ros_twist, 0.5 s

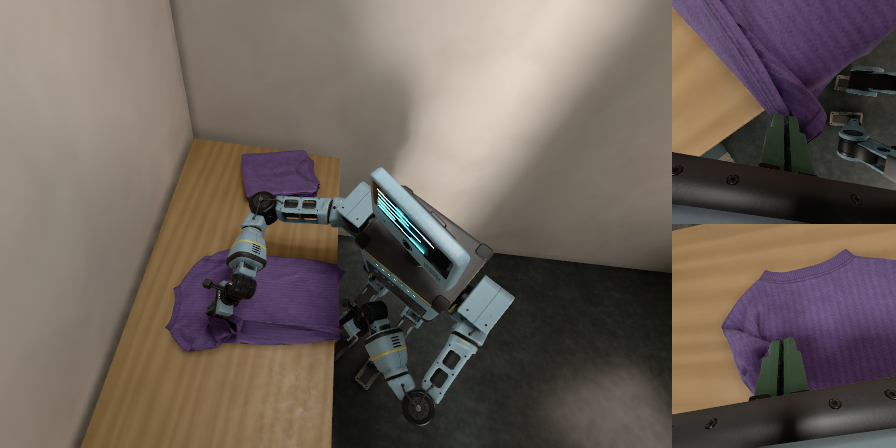R 574 -422 120, 38 -37 -84, -70 -71 0, 3. L 274 -42 62, 19 -23 -96, -97 14 -22, 3. Base. Camera 836 125 1436, -52 -30 -80, -66 73 16

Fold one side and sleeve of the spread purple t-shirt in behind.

right_twist: {linear: {x: -0.033, y: -0.042, z: -0.083}, angular: {x: 0.00, y: 0.00, z: 0.00}}
right_gripper: {position: 0.005}
left_twist: {linear: {x: -0.019, y: -0.017, z: -0.040}, angular: {x: 0.12, y: -0.16, z: -0.65}}
left_gripper: {position: 0.000}
cmd_vel: {linear: {x: 0.000, y: 0.000}, angular: {z: 0.000}}
